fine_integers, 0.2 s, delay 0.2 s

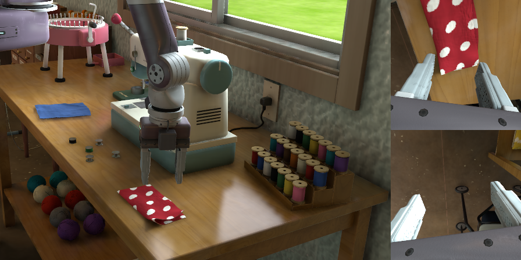R 405 -100 1009, 0 0 -100, 0 100 0, 94. L 467 269 836, -4 -1 -100, 50 87 -3, 58. Camera 1231 -336 1299, -70 63 -35, 66 75 4
40457,-10012,100904,-2,-31389,24,9400,46654,26937,83628,-8003,-29985,337,5832

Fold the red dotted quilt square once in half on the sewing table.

40434,-10021,100911,-2,-31407,10,9400,43804,24553,86248,-3646,-30516,312,7532
